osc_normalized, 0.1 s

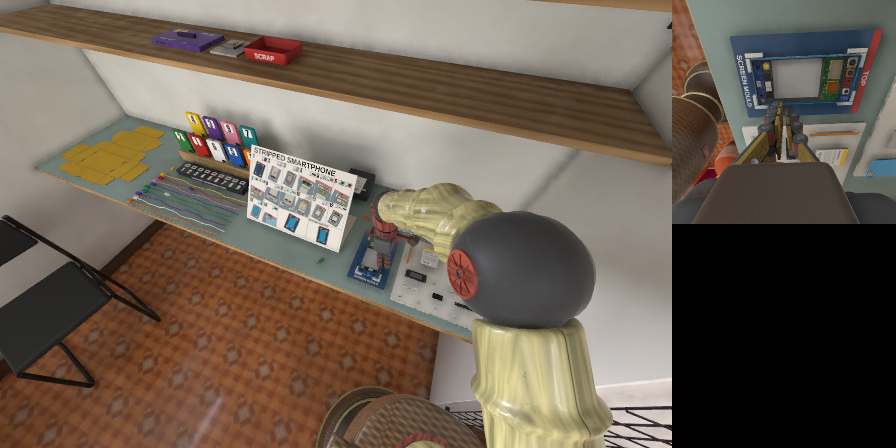R 482 304 859, 3 -13 -99, 99 15 1, 4. Camera 40 234 1613, 52 31 -79, 52 -86 0

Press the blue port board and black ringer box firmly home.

[-0.046, 0.040, 0.001, 0.047, 0.009, 0.000, 0.73]
